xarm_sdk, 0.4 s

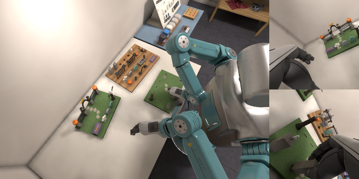R 333 -132 92, -17 -29 -94, 84 -54 1, 17, tips 14 30 124, 21 62 126, 4 63 125. L 535 142 322, 0 0 -100, -100 0 0, 96, tips 15 12 123, 21 -106 124, 4 -106 125. Base. Camera 576 255 941, 2 -45 -89, -100 0 -2
right.set_servo_cartesian([333.4, -132.3, 91.6, 179.2, 19.4, 57.3])
right.set_gripper_position(154)
right.move_thumb(14.3, 30.1, 124.5)
right.move_index(21.2, 61.7, 125.7)
right.move_middle(4.5, 63.3, 125.2)
left.set_servo_cartesian([535.3, 142.5, 322.4, 180.0, 0.0, -90.0])
left.set_gripper_position(850)
left.move_thumb(15.2, 12.0, 123.1)
left.move_index(21.2, -105.7, 124.2)
left.move_middle(4.1, -106.2, 125.3)
base.move(0.0, 0.0, 0.0)

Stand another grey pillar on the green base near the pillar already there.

right.set_servo_cartesian([333.3, -132.8, 81.3, 179.3, 19.2, 57.2])
right.set_gripper_position(24)
right.move_thumb(16.4, 43.0, 120.8)
right.move_index(20.6, 52.0, 122.7)
right.move_middle(4.6, 59.8, 124.0)
left.set_servo_cartesian([535.3, 142.2, 322.5, 180.0, 0.0, -90.0])
